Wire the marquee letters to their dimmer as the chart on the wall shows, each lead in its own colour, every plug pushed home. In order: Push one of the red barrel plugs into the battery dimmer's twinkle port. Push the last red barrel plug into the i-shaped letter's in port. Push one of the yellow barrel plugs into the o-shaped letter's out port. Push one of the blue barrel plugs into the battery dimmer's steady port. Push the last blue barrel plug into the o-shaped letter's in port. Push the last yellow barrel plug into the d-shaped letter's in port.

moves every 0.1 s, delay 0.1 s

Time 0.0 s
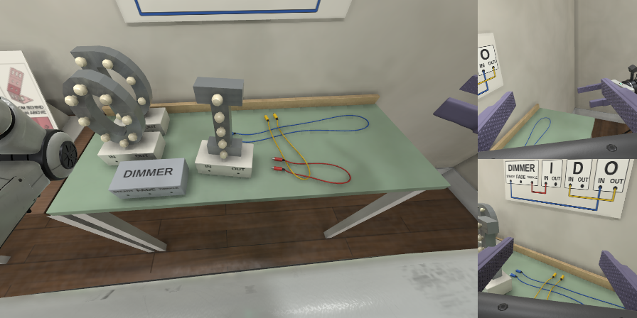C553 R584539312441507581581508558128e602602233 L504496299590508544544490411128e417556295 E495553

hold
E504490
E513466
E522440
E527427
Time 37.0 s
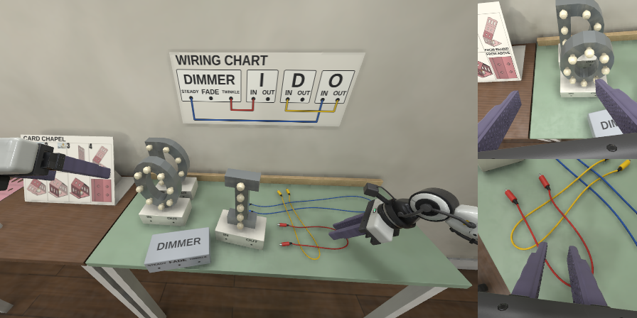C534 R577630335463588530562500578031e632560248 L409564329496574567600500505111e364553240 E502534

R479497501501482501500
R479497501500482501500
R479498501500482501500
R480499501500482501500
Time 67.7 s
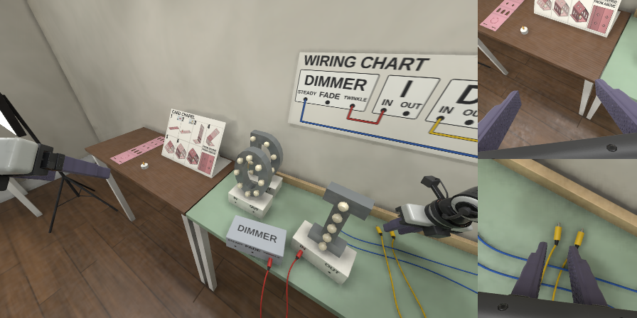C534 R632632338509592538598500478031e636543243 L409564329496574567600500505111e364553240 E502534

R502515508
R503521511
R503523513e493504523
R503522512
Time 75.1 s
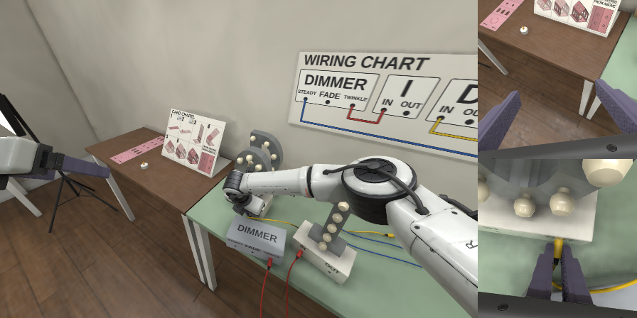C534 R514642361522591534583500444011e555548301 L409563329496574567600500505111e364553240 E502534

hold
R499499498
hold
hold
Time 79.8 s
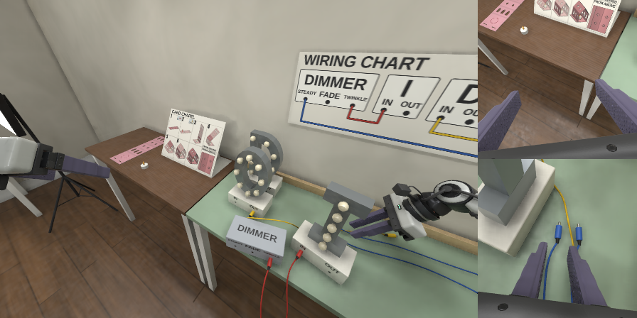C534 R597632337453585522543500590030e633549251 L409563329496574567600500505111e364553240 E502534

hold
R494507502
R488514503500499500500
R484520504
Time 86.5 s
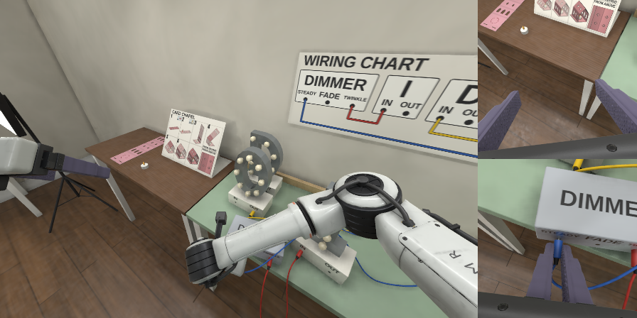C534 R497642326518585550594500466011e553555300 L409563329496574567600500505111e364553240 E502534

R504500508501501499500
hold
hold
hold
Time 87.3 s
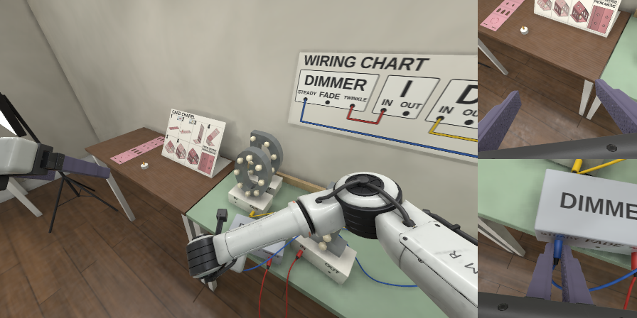C534 R497642327519585549593501464011e553555300 L409563329496574567600500505111e364553240 E502534

R506500511502504499500
R506500509502503499500
R506500508
R506500506501502498500
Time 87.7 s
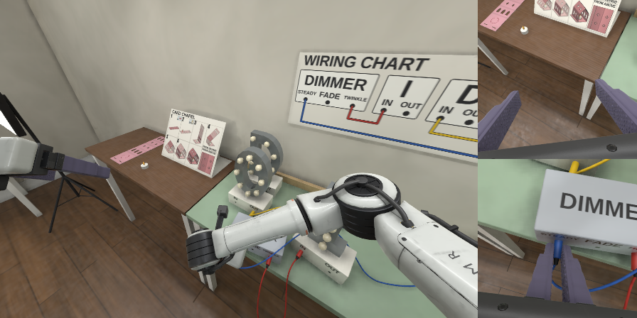C534 R497642329521585548591501460011e553556300 L409563329496574567600500505111e364553240 E502534

hold
hold
hold
hold
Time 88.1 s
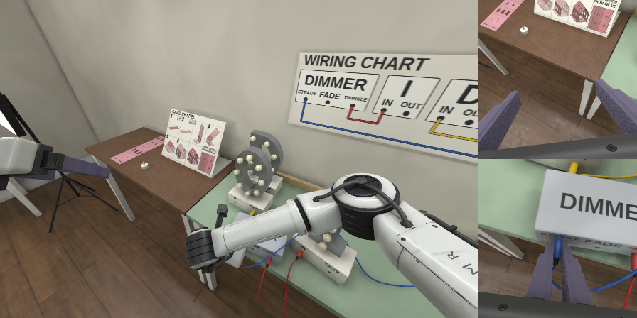C534 R497642330522585548591500459011e552556300 L409563329496574567600500505111e365553240 E502534

R503500503
R501500500
R500500499
R499500498
hold
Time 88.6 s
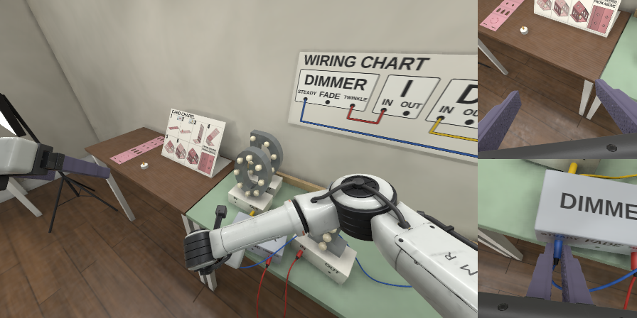C534 R497642329523584549591500458011e551556299 L409563329496574567600500505111e364553240 E502534

hold
R499500498500500500519
hold
hold
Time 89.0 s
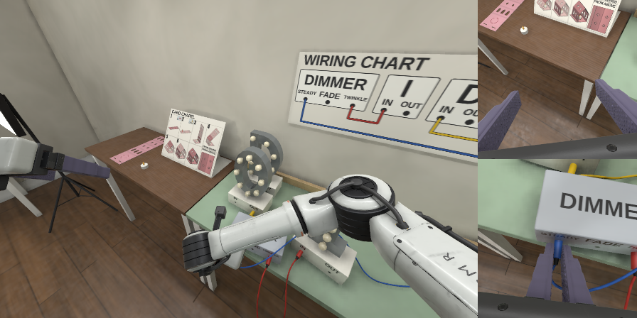C534 R497642329523584549591499458012e550556299 L409563329496574567600500505111e364553240 E502534

hold
hold
hold
R499493496500499501500
R495481489499498501500
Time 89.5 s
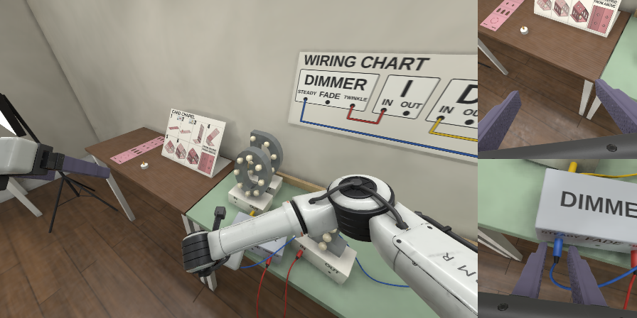C534 R497642329523584549591500458030e551556299 L409563329496574567600500505111e364553240 E502534

R498470488498493501500
R506465493497487501500
R518465504497483502500
R529468515497482502500
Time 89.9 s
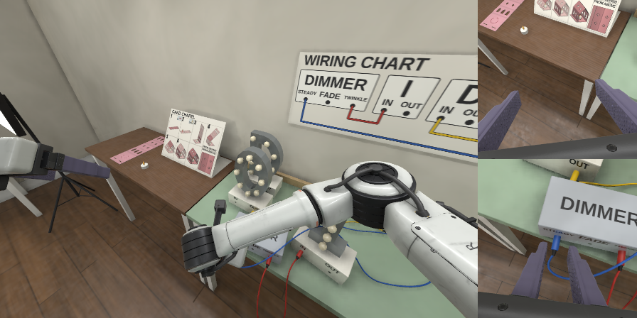C534 R497631325516586549595500468030e557549301 L409563329496574567600500505111e365553240 E502534

R536471522497482502500e562471492
R538472524497482501500
R538473525497482501500
R538474525497482501500
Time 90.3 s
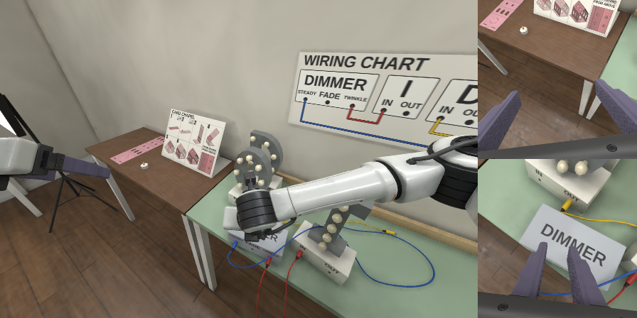C534 R513616334498588547600502499030e590535295 L409564329497574567600500505111e364554240 E502534

R539474526498482501500
R539474526498482500500
R539474525497481500500
R540475525497481500500
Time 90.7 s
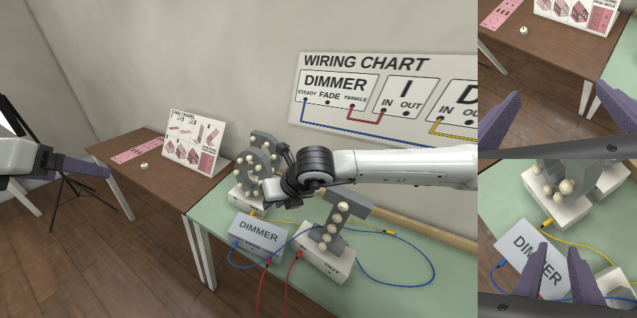C534 R528606344486590542597504523030e605531286 L409564329497574567600500505111e364554240 E502534

R541480523498481499500
R542487519499481499500
R544496514499481499500
R545505510500480498500
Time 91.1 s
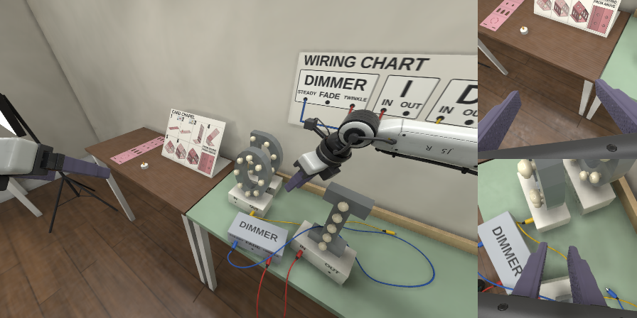C534 R546597354475591533587506549030e615532278 L409564329496574567600500505111e364554240 E502534

R545515505501480498500
R546523500501481499500e512512487
R546529497502482499500
R544531495503483500500
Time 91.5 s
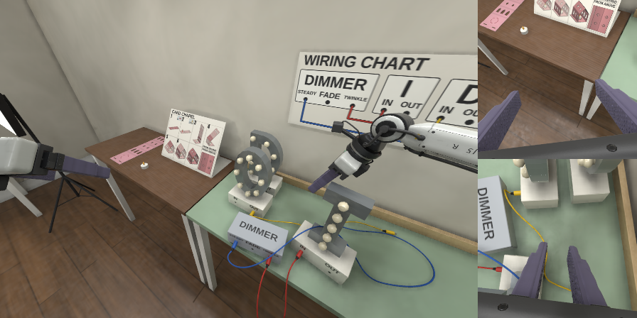C534 R569603356467591524566504575030e622538271 L409563329496574567600500505111e364552240 E502534

R542533492503484501500
R541535491504485502500
R539536489504486503500
R537536488503488503500
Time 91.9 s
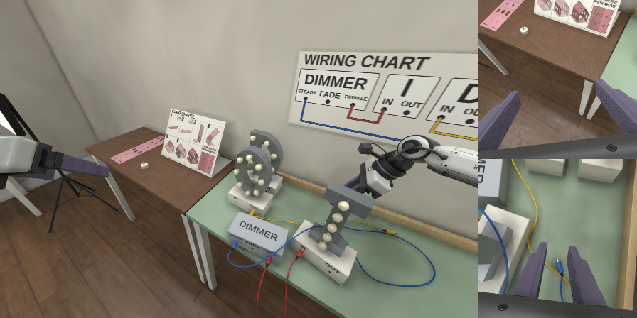C534 R588618353459589520547502588030e626547265 L409563329496574567600500505111e364552240 E502534

R532532489503490503500
R524525492503492503500
R515516494502495502500
R506507498
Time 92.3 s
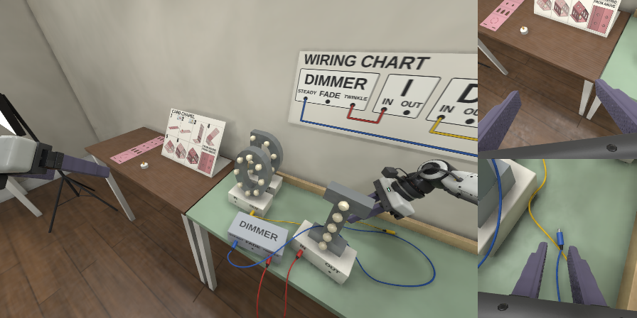C534 R600631348452586517534500594030e626553264 L409563329496574567600500505111e364552240 E502534

hold
hold
hold
R493504503500497500495
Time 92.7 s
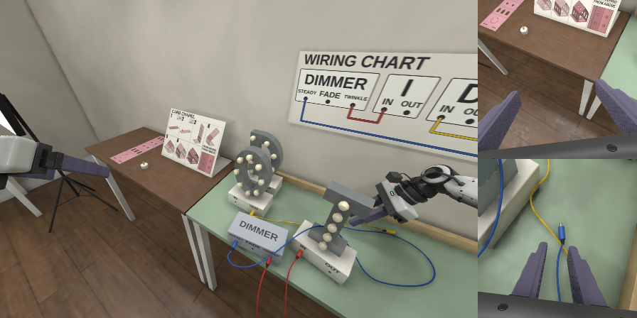C534 R601632348451586517533500594030e626553265 L409563329496574567600500505111e364552240 E502534

R486508506500494500500
R480512509499491500500
R477513511499490500505
R475514511500490500500
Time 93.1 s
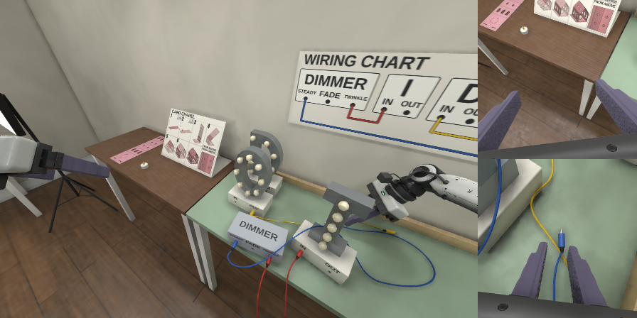C534 R596635350450586513525500597030e621556270 L409563329496574567600500505111e364552240 E502534

R477515510501491499500
R482516507500494499500
R487517505500497500500
R492515503
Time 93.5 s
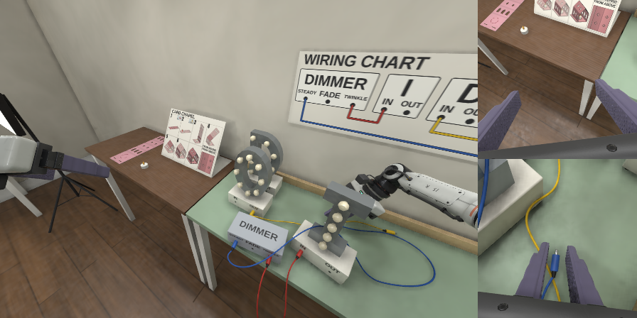C534 R586641355449586506512500599025e611560280 L409563329496574567600500505111e364552240 E502534

R497511501
R503505500
R508502499
R511500499
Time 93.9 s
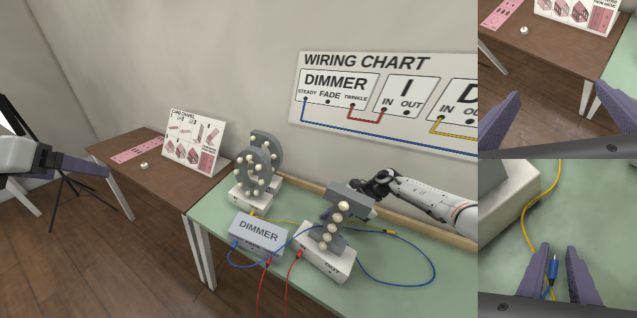C534 R585646355449586506511500599025e608563281 L409563329496574567600500505111e364552240 E502534

R512500499
R512501499
R511502499
R506501499
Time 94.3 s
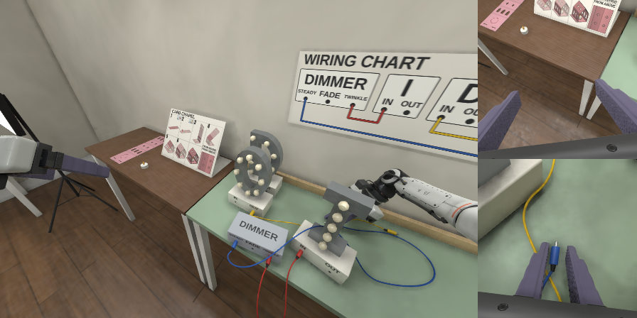C534 R590646355449586506511500599025e607564282 L409563329496574567600500505111e364552240 E502534

hold
hold
hold
R501501500500499499475
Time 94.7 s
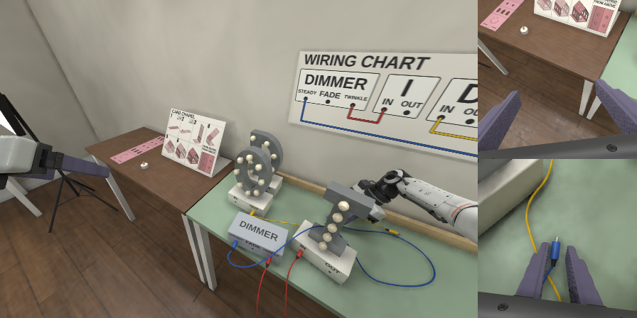C534 R591646355448586506511500599025e607564282 L409563329496574567600500505111e364552240 E502534

hold
hold
hold
R501501500
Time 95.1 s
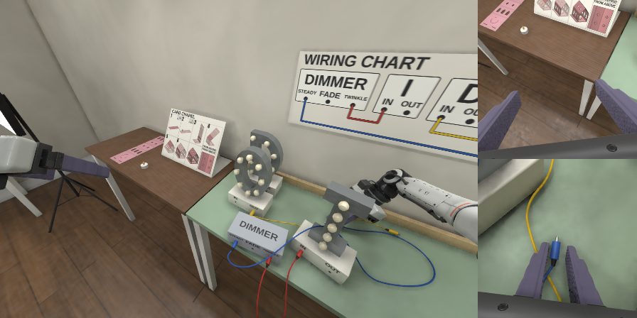C534 R591646355449586505510500599012e606564283 L409563329496574567600500505111e364552240 E502534

hold
R498495501500502500500
R495483500500505500500
R489468500499508499500e528475482
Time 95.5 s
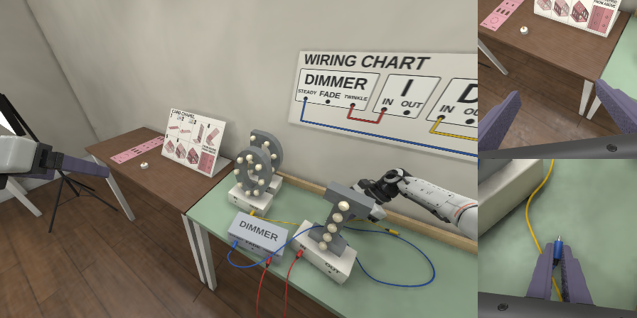C534 R590645354450586506513500599011e608563282 L409563329496574567600500505111e364552240 E502534

R482458499498512499500
R476453498497515499500
R474452498497516499500
R473452499497517499500
